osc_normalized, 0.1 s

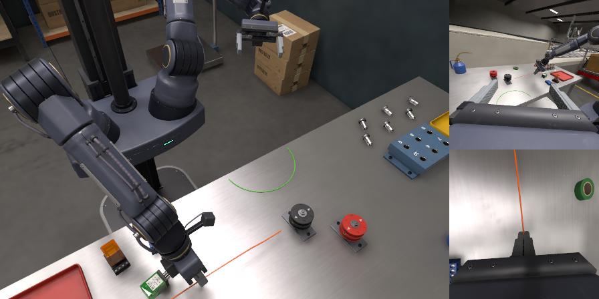R 630 -84 889, 35 20 -92, 94 -2 35, 0. L 232 370 1121, 81 -57 -13, -57 -82 6, 110. Camera 894 -198 1657, -55 37 -75, 55 83 0

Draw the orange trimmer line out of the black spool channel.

[0.000, -0.022, -0.029, 0.000, 0.000, 0.000, 1.00, 0.000, 0.000, 0.000, 0.000, 0.000, 0.000, -1.00]
